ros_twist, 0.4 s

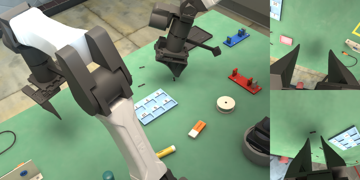R 346 -49 41, 21 27 -94, -77 64 2, 29. L 374 320 154, -4 -6 -100, -9 99 -5, 75. Camera -164 480 706, 58 -40 -71, -66 -75 -12

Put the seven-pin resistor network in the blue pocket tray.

right_twist: {linear: {x: 0.019, y: 0.011, z: -0.022}, angular: {x: 0.04, y: -0.07, z: 0.05}}
right_gripper: {position: 0.029}
left_twist: {linear: {x: 0.000, y: 0.000, z: 0.000}, angular: {x: 0.00, y: 0.00, z: 0.00}}
left_gripper: {position: 0.075}
